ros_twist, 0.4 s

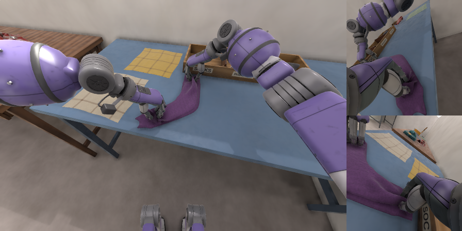R 679 -97 18, 0 -1 -100, 31 95 0, 14, tips 15 32 125, 21 60 125, 4 61 125, -12 61 121. L 453 70 19, 0 0 -100, -37 93 0, 14, tips 15 -32 125, 21 -61 125, 4 -61 125, -12 -61 122. Base. Head 0 54. Camera 196 0 374, 59 0 -81, 0 -100 0

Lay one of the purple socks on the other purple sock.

right_twist: {linear: {x: 0.000, y: 0.000, z: -0.003}, angular: {x: 0.00, y: 0.00, z: 0.00}}
right_gripper: {position: 0.030}
right_thumb: {thumb_x: 0.001, thumb_y: -0.010, thumb_z: 0.000}
right_index: {index_x: 0.000, index_y: 0.027, index_z: -0.001}
right_middle: {middle_x: -0.001, middle_y: 0.023, middle_z: 0.002}
right_ring: {ring_x: 0.000, ring_y: 0.016, ring_z: 0.000}
left_twist: {linear: {x: -0.005, y: 0.010, z: -0.002}, angular: {x: 0.00, y: 0.00, z: 0.00}}
left_gripper: {position: 0.025}
left_thumb: {thumb_x: 0.000, thumb_y: 0.008, thumb_z: -0.001}
left_index: {index_x: 0.000, index_y: -0.019, index_z: 0.000}
left_middle: {middle_x: 0.000, middle_y: -0.015, middle_z: 0.000}
left_ring: {ring_x: 0.000, ring_y: -0.012, ring_z: 0.000}
cmd_vel: {linear: {x: 0.000, y: 0.000}, angular: {z: 0.000}}
head: {pan: 0.00, tilt: 0.00}
